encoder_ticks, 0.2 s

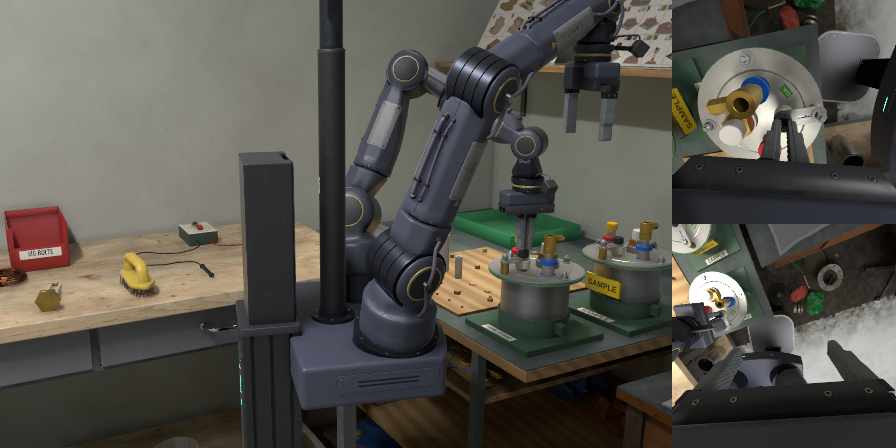R joints -18 17 16 59 -23 115 25, 413 -162 495, 0 0 -100, 0 -100 0, 110. L joints -25 27 3 101 -21 63 -51, 417 66 217, 0 -1 -100, -100 1 0, 8. Torso joints 565. Base. Camera -293 -1360 655, 19 95 -25, 98 -20 -1
1844,2242,2227,2716,1782,3351,2338,110,1762,2354,2079,3199,1808,2765,1465,8,565,0,0,2048

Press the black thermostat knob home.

1844,2242,2227,2716,1782,3351,2337,110,1764,2356,2078,3202,1807,2759,1464,9,565,0,0,2048
